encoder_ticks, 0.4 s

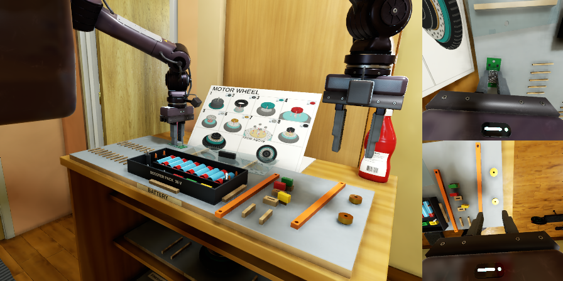R joints 132 57 -138 102 -74 18 129, 474 -351 157, 0 0 -100, 0 -100 0, 40. L joints 96 17 -126 55 -64 24 34, 624 204 32, 0 0 -100, -99 13 0, 16. Torso joints 798. Base. Camera -25 -410 280, 78 57 -26, 59 -80 3
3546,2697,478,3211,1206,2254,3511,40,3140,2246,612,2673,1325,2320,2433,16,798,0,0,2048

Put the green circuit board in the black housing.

3547,2699,478,3213,1205,2253,3511,40,3218,2291,650,2779,1262,2307,2459,0,798,0,0,2048
